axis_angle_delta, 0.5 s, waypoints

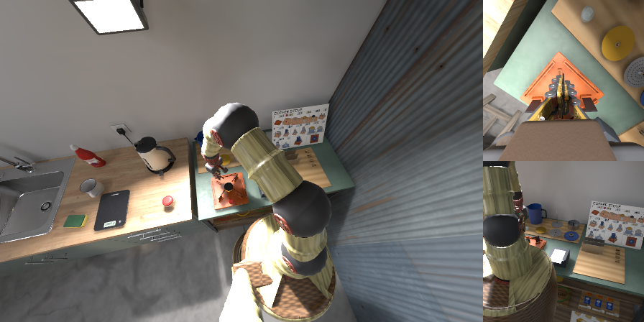R 483 287 978, 0 -1 -100, 77 -64 0, 3. Base. Camera 45 190 1898, 50 -6 -87, -11 -99 0

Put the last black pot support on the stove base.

position: 0.0 0.0 -1.7; rotation: 0.48 -0.83 -0.28 0.3; gripper: 0.0
